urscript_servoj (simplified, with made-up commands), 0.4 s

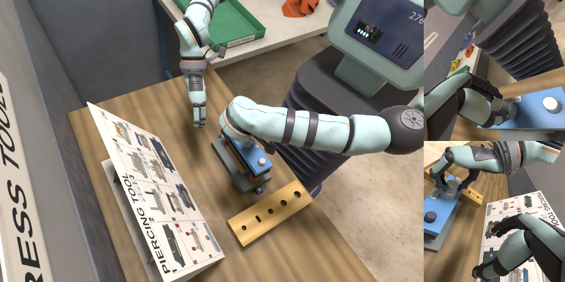R joints 43 57 -38 100 99 -72 6, 490 -207 187, 0 0 -100, 59 81 0, 65, tips 13 0 104, 20 78 105, 5 79 105. L joints 81 5 -73 46 151 -113 -69, 414 -75 160, 0 1 -100, 94 35 0, 21, tips 14 -22 105, 21 -55 105, 6 -55 105. Torso joints 375. Base. Camera 784 114 741, -40 -35 -85, -75 66 9
right: servoj([0.7468, 1.0021, -0.6656, 1.7500, 1.7283, -1.2632, 0.0970])
right: rq_move(48)
right: set_thumb([0.013, 0.000, 0.104])
right: set_index([0.020, 0.078, 0.105])
right: set_middle([0.005, 0.079, 0.105])
left: servoj([1.4075, 0.0939, -1.2661, 0.8024, 2.6375, -1.9774, -1.1967])
left: rq_move(190)
left: set_thumb([0.014, -0.022, 0.105])
left: set_index([0.021, -0.055, 0.105])
left: set_middle([0.006, -0.055, 0.105])
set_torso([0.375])
set_base([0.000, 0.000, 0.0000])

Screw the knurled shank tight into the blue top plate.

right: servoj([0.7474, 1.0021, -0.6667, 1.7533, 1.7256, -1.2635, 0.1014])
right: rq_move(50)
right: set_index([0.020, 0.079, 0.105])
left: servoj([1.3326, 0.3570, -1.3021, 1.2506, 2.3361, -1.3588, -0.8002])
left: rq_move(162)
left: set_thumb([0.013, -0.017, 0.105])
left: set_index([0.021, -0.061, 0.105])
left: set_middle([0.006, -0.061, 0.105])
set_base([0.000, 0.000, -0.0002])
